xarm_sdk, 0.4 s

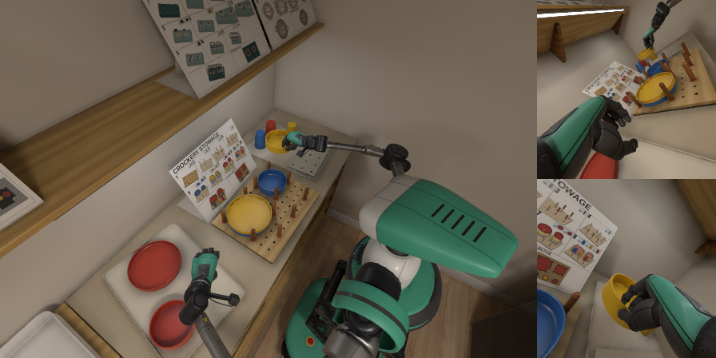R 614 -362 1044, 41 -10 -91, 89 -19 42, 0, tips 17 39 124, 23 56 125, 2 49 125, -12 51 121, -27 59 109. L 510 292 1039, 23 -32 -92, -51 77 -39, 31, tips 15 -24 125, 21 -70 125, 4 -70 125, -12 -70 121, -27 -72 109. Base. Camera 190 495 1895, 34 -56 -75, -83 -55 4
right.set_servo_cartesian([614.2, -361.7, 1044.4, 155.2, 0.6, 77.7])
right.set_gripper_position(0)
right.move_thumb(17.1, 39.2, 123.9)
right.move_index(23.2, 55.5, 125.0)
right.move_middle(1.9, 49.1, 124.9)
right.move_ring(-12.1, 50.8, 121.2)
right.move_little(-27.3, 58.6, 108.5)
left.set_servo_cartesian([510.0, 292.2, 1039.1, -156.9, 0.7, -146.3])
left.set_gripper_position(278)
left.move_thumb(15.1, -23.6, 124.8)
left.move_index(21.3, -70.3, 125.2)
left.move_middle(4.2, -69.6, 125.5)
left.move_ring(-12.2, -70.5, 121.3)
left.move_little(-27.2, -72.2, 109.4)
base.move(0.0, 0.0, 0.0)

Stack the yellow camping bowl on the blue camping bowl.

right.set_servo_cartesian([567.9, -270.5, 1059.0, 155.8, 0.2, 88.6])
right.set_gripper_position(5)
right.move_thumb(16.6, 75.1, 103.9)
right.move_index(19.3, 35.6, 115.1)
right.move_middle(5.3, 38.5, 119.0)
right.move_ring(-11.5, 45.9, 118.6)
right.move_little(-27.2, 59.0, 108.5)
left.set_servo_cartesian([489.9, 390.3, 1005.7, -156.4, 0.7, -134.7])
left.set_gripper_position(279)
left.move_thumb(15.0, -23.2, 124.7)
left.move_index(21.3, -70.5, 125.5)
left.move_middle(4.7, -69.2, 125.0)
left.move_little(-27.5, -71.8, 109.1)
